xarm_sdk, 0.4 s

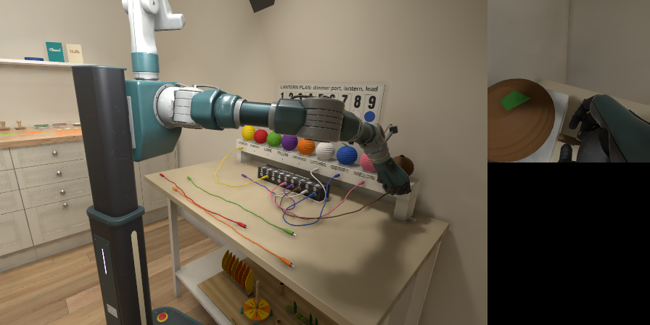R 475 -690 108, 52 6 -85, -38 -87 -30, 12, tips 17 28 106, 18 67 108, 6 43 74, -10 39 64, -22 39 58. Base. Camera -493 -642 442, 84 47 -29, 49 -87 2
arm.set_servo_cartesian([475.3, -690.2, 108.1, -160.6, -25.7, -32.2])
arm.set_gripper_position(108)
arm.move_thumb(16.8, 27.7, 106.4)
arm.move_index(17.6, 66.6, 107.9)
arm.move_middle(6.4, 43.2, 73.8)
arm.move_ring(-9.9, 39.5, 64.2)
arm.move_little(-21.6, 38.9, 57.5)
base.move(0.0, 0.0, 0.0)

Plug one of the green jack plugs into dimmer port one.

arm.set_servo_cartesian([437.6, -663.1, 146.9, -162.7, -26.0, -40.3])
arm.set_gripper_position(117)
arm.move_thumb(16.4, 27.3, 106.3)
arm.move_index(17.2, 66.8, 107.9)
arm.move_middle(6.4, 43.1, 73.4)
arm.move_ring(-9.9, 39.7, 65.8)
arm.move_little(-20.6, 38.9, 59.5)
base.move(-0.1, 0.0, 0.0)
